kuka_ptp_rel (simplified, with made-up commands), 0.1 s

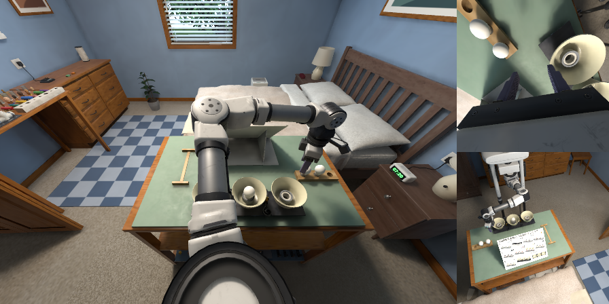R joints -13 107 95 99 74 83 30, 653 -307 187, -1 0 -100, -91 41 1, 58. Torso joints 664. Base. Head 0 45. Camera 251 0 658, 71 0 -71, 0 -100 0

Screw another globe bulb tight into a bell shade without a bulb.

PTP_REL {A1 4.52, A2 -0.09, A3 2.04, A4 -5.38, A5 -0.39, A6 0.07, A7 -9.87}
